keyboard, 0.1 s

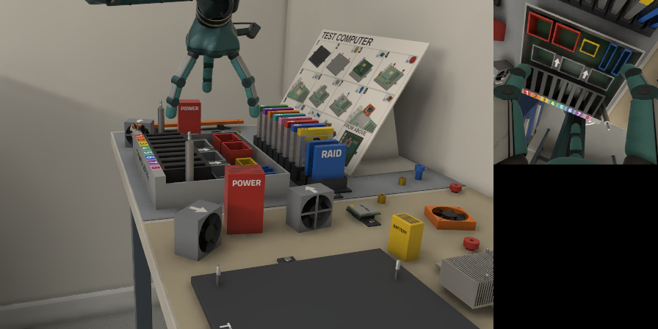R -59 176 889, -2 98 17, 16 17 -97, 148, tips 0 -84 153, 73 42 153, -73 42 153. Base. Camera 331, 1 32 95, 100 -3 0

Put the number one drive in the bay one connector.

B 26 0 0.9
